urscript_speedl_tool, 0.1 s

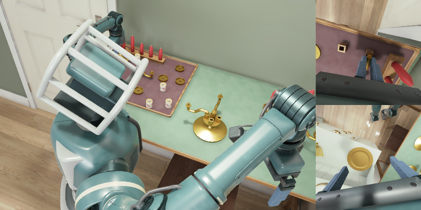R 247 567 357, 0 100 0, -20 0 98, 110. L -175 995 1359, -1 100 2, 34 -2 94, 11. Base. Camera 1040, 3 71 70, 100 -4 0

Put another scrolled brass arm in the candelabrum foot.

speedl(in_tool([0.000, 0.000, 0.000, 0.00, 0.00, 0.00]), a=5) # right
rq_move(0) # right
speedl(in_tool([0.001, 0.001, -0.050, 0.00, 0.00, 0.00]), a=5) # left
rq_move(255) # left
set_base([0.000, 0.000, 0.00])
